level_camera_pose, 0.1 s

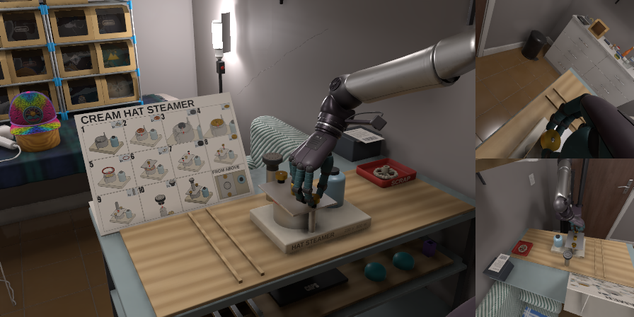R 153 459 837, 0 100 0, -76 0 -65, 22, tips 15 28 124, 24 65 125, 6 65 125, -10 40 65, -21 39 59. Base. Camera 586, -1 40 92, 100 2 0
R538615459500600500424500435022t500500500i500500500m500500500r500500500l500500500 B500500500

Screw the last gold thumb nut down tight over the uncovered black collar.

R538615459500600500422500437006t503522492i498489496m499489495r500500497l501500498
